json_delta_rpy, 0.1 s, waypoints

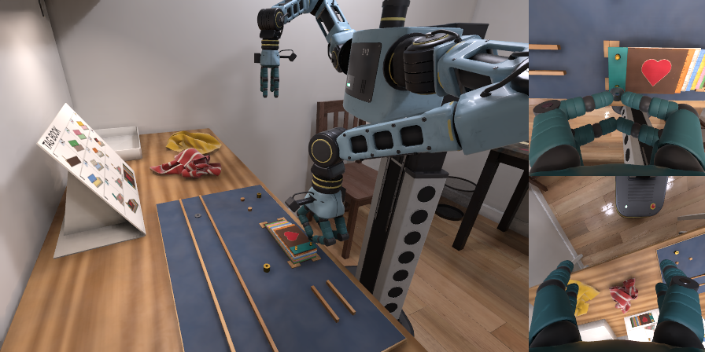R 353 -210 294, 0 0 -100, 0 100 0, 112, tips 19 -66 131, 19 66 131, -19 66 131, -19 -66 131. L 283 318 48, 0 0 -100, 35 -94 0, 8, tips 19 12 109, 19 -12 108, -19 -6 108, -19 6 108. Base. Camera 454 801 440, -8 -90 -43, -100 8 2

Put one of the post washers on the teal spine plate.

{"right": {"position": {"x": -0.2, "y": -0.7, "z": -0.1}, "rotation": {"roll": 0.0, "pitch": -0.1, "yaw": 0.0}}, "left": {"position": {"x": 2.3, "y": 0.2, "z": -13.5}, "rotation": {"roll": -0.2, "pitch": -0.1, "yaw": -0.5}, "grip": 0.00, "thumb": {"thumb_x": 0.0, "thumb_y": -2.8, "thumb_z": -1.3}, "index": {"index_x": 0.0, "index_y": 6.0, "index_z": -4.0}, "middle": {"middle_x": 0.0, "middle_y": 3.8, "middle_z": -2.8}, "ring": {"ring_x": 0.0, "ring_y": -4.3, "ring_z": -2.8}}, "base": {"forward": 0.3, "left": -0.3, "turn_left": 0.0}}
